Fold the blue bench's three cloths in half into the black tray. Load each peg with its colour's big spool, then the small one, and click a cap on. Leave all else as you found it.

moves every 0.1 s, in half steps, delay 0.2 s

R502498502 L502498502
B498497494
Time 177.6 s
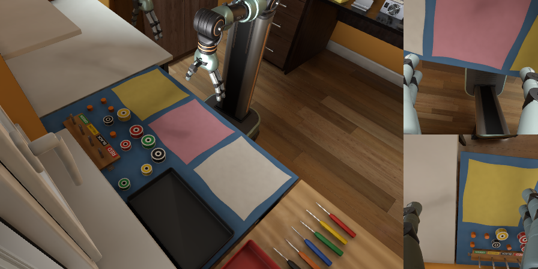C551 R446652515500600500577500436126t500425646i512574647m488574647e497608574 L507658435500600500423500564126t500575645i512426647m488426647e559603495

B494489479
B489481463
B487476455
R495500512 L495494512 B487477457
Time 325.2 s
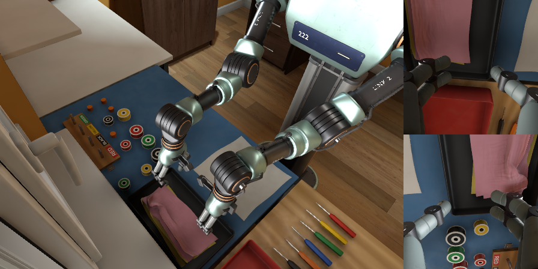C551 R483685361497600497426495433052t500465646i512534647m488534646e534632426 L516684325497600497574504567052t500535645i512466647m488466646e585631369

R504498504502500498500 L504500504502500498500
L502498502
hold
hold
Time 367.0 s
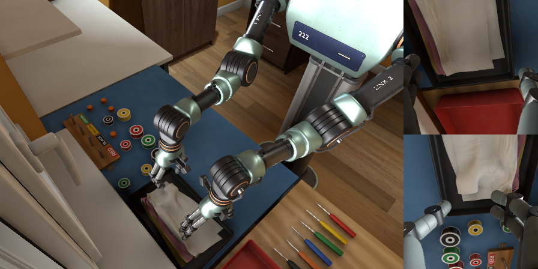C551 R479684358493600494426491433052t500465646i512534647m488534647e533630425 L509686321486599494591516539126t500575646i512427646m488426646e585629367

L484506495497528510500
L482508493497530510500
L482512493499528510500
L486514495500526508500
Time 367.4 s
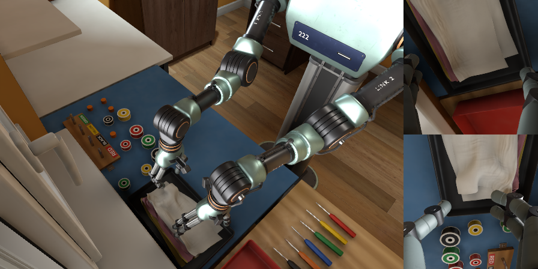C551 R479684358493600494426491433052t500465646i512534647m488534647e533630425 L505687320479598496596522520126t500575645i512426647m488426647e585628365

L492516498500518506500
L498518500
L500520502500502502500
L502520502
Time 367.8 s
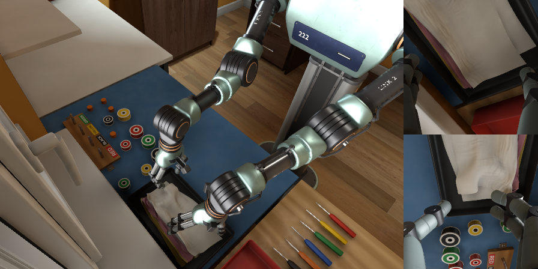C551 R479684358493600494426491433052t500465646i512534647m488534647e533630425 L501691318473596500596527502126t500575645i512426647m488426647e585625361

L504516502
L504510502
hold
hold
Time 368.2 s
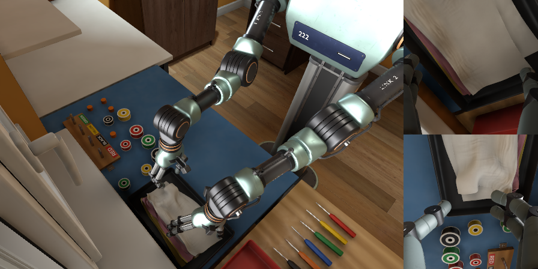C551 R480684358493600494426491433052t500465646i512534647m488534647e533630425 L501695318472596500596528501126t500575645i512426647m488426647e584624360

hold
L504498502
L504500502
L504504502
L504508502
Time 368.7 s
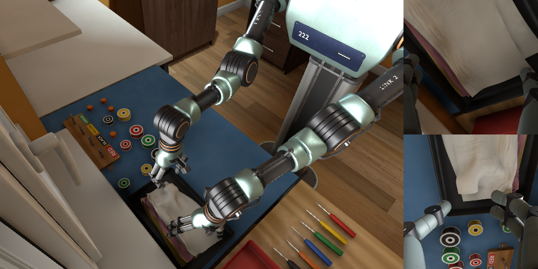C551 R480684358493600494426491433052t500465646i512534647m488534647e533630425 L501696318472596500596528501126t500575645i512426647m488426647e584623360

L504508502
L504508504
L504506504
hold
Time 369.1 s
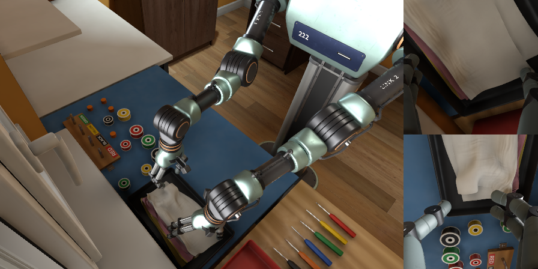C551 R480684358493600494426491433052t500465646i512534647m488534647e533630425 L501698318472596500596528501126t500575645i512426647m488426647e584622359

hold
hold
L506500504
L506500506
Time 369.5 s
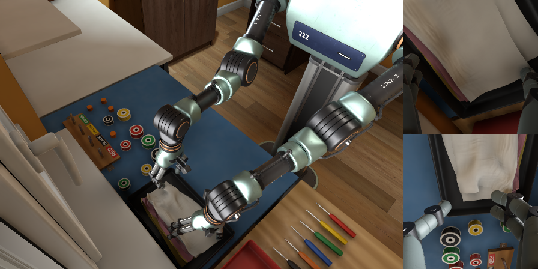C551 R480684358493600494426491433052t500465646i512534647m488534647e533630425 L501699318473596500596527501126t500575645i512426647m488426647e583621358

L507500508
L509500511
L511500513
L511500513t500499500
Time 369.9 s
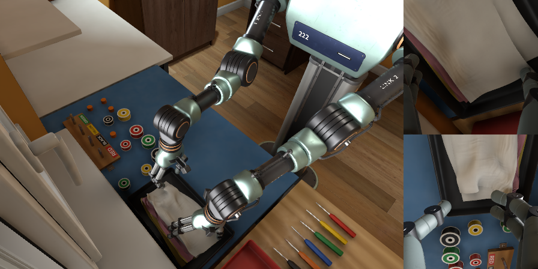C551 R480684358493600494426491433052t500465646i512534647m488534647e533630425 L502699319473596500596527501126t500575645i512426647m488426647e584623359

L509500511
hold
L504500506
Lt500501500
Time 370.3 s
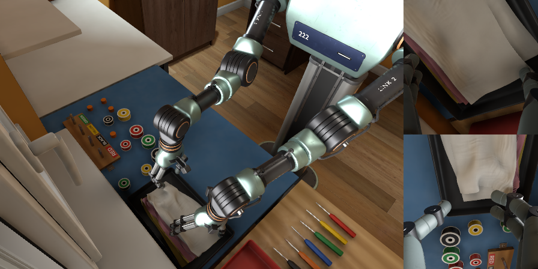C551 R480684358493600494426491433052t500465646i512534647m488534647e533630425 L503699321473596500596527501126t500574645i512426647m488426647e586627362

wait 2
L504500504
L504500506t500501500
L505500510
L505500514
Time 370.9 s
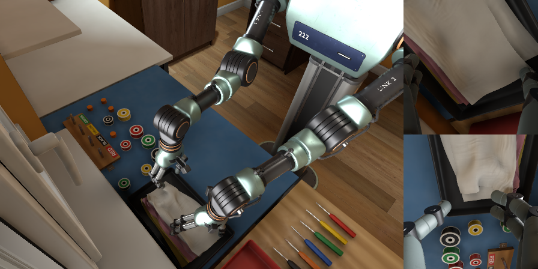C551 R480684358493600494426491433052t500465646i512534647m488534647e533630425 L503699321473596500596527501126t500575646i512426647m488426647e586628362

L505500516
L505500516
L505500512
hold
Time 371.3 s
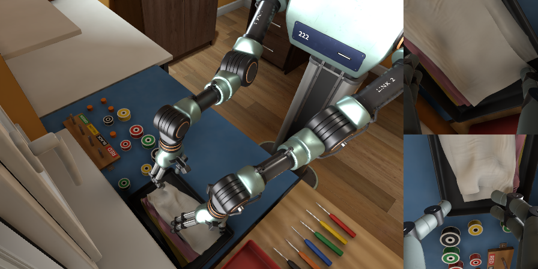C551 R480684358493600494426491433052t500465646i512534647m488534647e533630425 L503699323473596500596527501126t500576645i512426647m488426647e587630365

L504500504
hold
Lt500499500
hold
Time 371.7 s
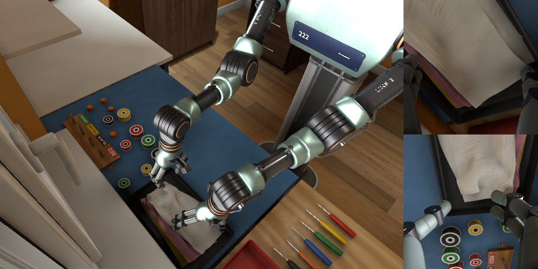C551 R480684358493600494426491433052t500465646i512534647m488534647e533630425 L504699324473596500596527501126t500576646i512426647m488426647e587631366

Rt500496500i500504500m500504500
Rt500492500i500508500m500508500 L502496502
R502496502 L500492502
R500494506 L500486500
R499494512 L500476498
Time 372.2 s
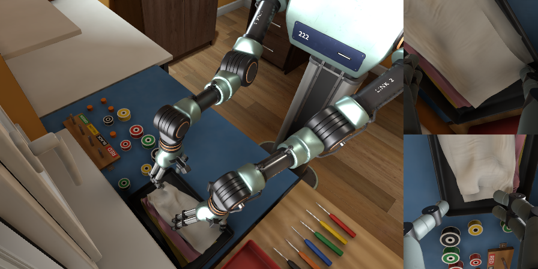C551 R480684358493600494426491433061t500460646i512539647m488539647e533630425 L504699324473596500596527501126t500575645i512426647m488426647e587631366

R501496516498500502500 L502472498
R501496520 L504472500
R499496524498500502500 L506472500
R498498532 L510468497500496500500
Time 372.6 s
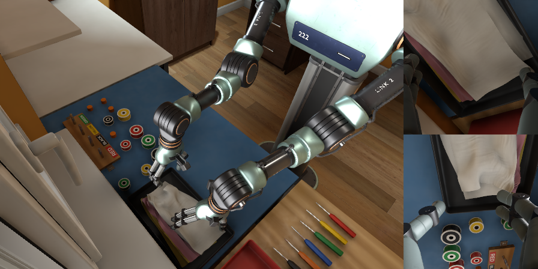C551 R479683360493600493426490433067t500457646i512542647m488542647e533632426 L504695324472596500596528501126t500575645i512426647m488426647e587632366

R499500544496504500500 L523466489500486500500
R501500556494508500500 L537464482500476500500
R502502568492510500500 L552462475500470500500
R501502574492512498500 L560462472500466502500
